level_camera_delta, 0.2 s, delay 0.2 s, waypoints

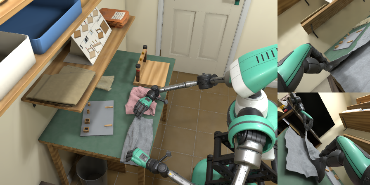R 8 1224 1117, -53 61 -59, -16 -75 -64, 0, tips 13 39 125, 20 50 126, 4 49 125, -13 47 122, -28 49 110. L -36 1205 814, -55 74 38, 60 67 -43, 0, tips 12 -46 123, 21 -49 125, 4 -50 127, -13 -47 122, -28 -49 110. Base. Camera 1286, 0 67 74, 100 0 0

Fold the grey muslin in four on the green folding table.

R507502498500501500500t504522491i500488495m500496498r500500500l500501500 L507505499500500500500t505486494i499509496m501507496r500499500l500499500 B499500500
